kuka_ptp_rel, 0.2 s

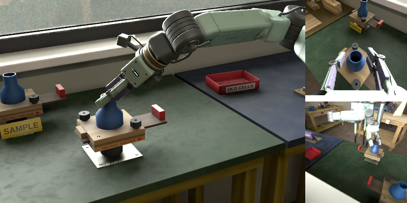R joints 0 101 -76 121 -116 74 65, 494 511 154, 35 65 -68, 89 -46 1, 59. Torso joints 617. Camera -446 494 542, 91 -8 -40, -10 -100 -2

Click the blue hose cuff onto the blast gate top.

PTP_REL {A1 0.46, A2 0.54, A3 1.08, A4 0.47, A5 0.92, A6 0.51, A7 -0.05}
GRIP(99.1)
